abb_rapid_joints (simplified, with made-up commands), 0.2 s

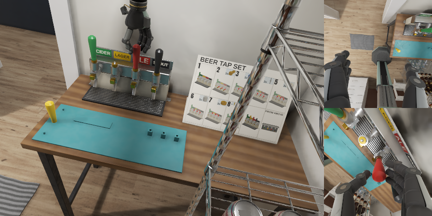R joints 100 35 -117 60 -77 18 149, 646 -364 281, -2 0 -100, 84 -55 -1, 35, tips 0 -27 145, 23 25 147, 0 26 147, -23 25 147. L joints 143 19 -128 93 -72 48 -115, 537 144 543, 0 0 -100, 0 -100 0, 126, tips 0 76 145, 23 -74 147, 0 -74 147, -23 -74 147. Torso joints 898. Base. Camera -111 -552 671, 75 5 -66, 17 -98 12
T_ROB_R: MoveAbsJ [100.2,35.1,-116.7,60.4,-76.6,17.6,148.5], v10, fine, tool0;
T_ROB_R: g_MoveTo 35.4;
T_ROB_R: Set_thumb [0.0,-27.1,145.1];
T_ROB_R: Set_index [23.0,25.3,146.7];
T_ROB_R: Set_middle [0.0,26.1,146.7];
T_ROB_R: Set_ring [-23.0,25.2,146.7];
T_ROB_L: MoveAbsJ [143.0,19.1,-127.8,93.4,-72.0,48.0,-115.0], v10, fine, tool0;
T_ROB_L: g_MoveTo 126.1;
T_ROB_L: Set_thumb [0.0,75.7,144.9];
T_ROB_L: Set_index [23.0,-74.0,146.6];
T_ROB_L: Set_middle [0.0,-74.0,146.6];
T_ROB_L: Set_ring [-23.0,-74.0,146.6];
Set_torso [898.4];
Set_base [0.0,0.0,0.0];

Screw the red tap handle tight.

T_ROB_R: MoveAbsJ [100.3,35.2,-116.7,60.5,-76.6,17.6,148.6], v10, fine, tool0;
T_ROB_R: g_MoveTo 26.8;
T_ROB_R: Set_thumb [0.0,-21.0,145.0];
T_ROB_R: Set_index [23.0,19.3,146.7];
T_ROB_R: Set_middle [0.0,20.7,146.8];
T_ROB_R: Set_ring [-23.0,19.2,146.7];
Set_base [0.0,0.1,0.0];
